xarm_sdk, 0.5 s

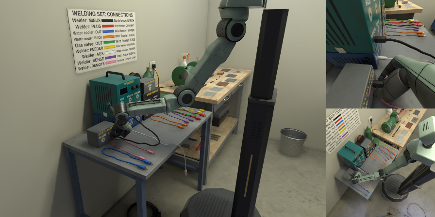R 635 296 845, 60 14 -79, -20 -93 -32, 13, tips 21 33 148, 21 78 150, 8 53 76, -13 52 68. Base. Camera -163 1213 1480, 43 -83 -37, -89 -46 0
arm.set_servo_cartesian([635.1, 296.3, 844.9, -158.2, -31.6, -24.2])
arm.set_gripper_position(100)
arm.move_thumb(20.5, 33.0, 148.3)
arm.move_index(20.5, 78.1, 150.0)
arm.move_middle(8.5, 53.2, 76.0)
arm.move_ring(-13.4, 52.2, 67.5)
base.move(0.0, 0.0, 0.0)

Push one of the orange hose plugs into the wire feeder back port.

arm.set_servo_cartesian([631.0, 295.7, 851.9, -158.1, -31.6, -24.3])
arm.set_gripper_position(137)
arm.move_thumb(19.5, 30.0, 148.3)
arm.move_index(19.5, 83.0, 150.0)
arm.move_middle(7.5, 52.1, 88.9)
arm.move_ring(-13.4, 48.6, 78.8)
base.move(0.1, 0.0, 0.0)
